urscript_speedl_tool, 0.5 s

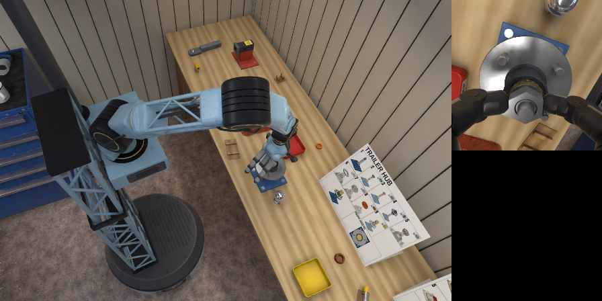R 248 1220 713, 0 100 0, -79 0 -62, 33, tips 0 -30 158, 30 125 157, 0 26 161, -30 124 157. Base. Camera 2212, 3 85 53, 100 -3 0

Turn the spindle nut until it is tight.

speedl(in_tool([0.000, 0.001, 0.000, 0.00, 0.00, 0.62]), a=5)
rq_move(224)
set_thumb([0.000, 0.029, -0.013])
set_index([0.000, -0.024, 0.019])
set_middle([0.000, -0.043, -0.024])
set_ring([0.000, -0.025, 0.020])
set_base([0.000, 0.000, 0.000])
